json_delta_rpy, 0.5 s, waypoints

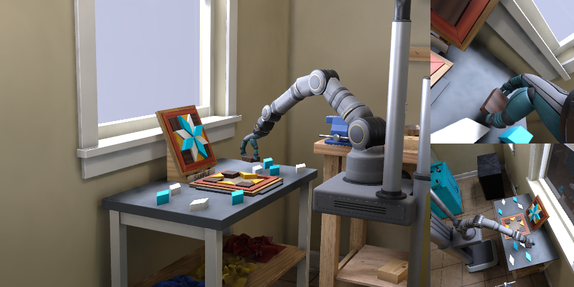R 607 -242 60, 1 -1 -100, 94 -33 1, 52, tips 13 7 104, 18 72 106, 3 72 105. Base. Camera -437 1891 527, 49 -86 -17, -87 -49 1

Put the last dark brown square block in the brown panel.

{"arm": {"position": {"x": -101.2, "y": 138.6, "z": 0.2}, "rotation": {"roll": 0.3, "pitch": 0.2, "yaw": 14.4}, "grip": 0.46, "thumb": {"thumb_x": 0.0, "thumb_y": 3.7, "thumb_z": 0.0}, "index": {"index_x": 0.0, "index_y": -2.0, "index_z": 0.0}, "middle": {"middle_x": 0.0, "middle_y": -1.2, "middle_z": -0.4}}, "base": {"forward": -0.1, "left": 0.0, "turn_left": 0.0}}
